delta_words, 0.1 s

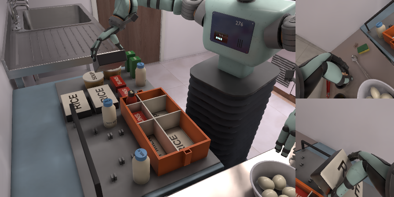R -141 372 774, 13 92 -38, -91 -4 -40, 81, tips 14 -17 99, 17 95 100, 3 94 103. L 318 398 364, 0 100 0, 71 0 71, 19, tips 13 -23 105, 18 -55 105, 3 -55 105. Base. Camera 649, 0 59 81, 100 0 0

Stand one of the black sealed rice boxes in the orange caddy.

R right 36 down 5 near 27 tipaway 1 ccw 1t498523505i501477505m501487501 L right 0 tipaway 0 open 1t500500500i500500500m500500500 B500500500
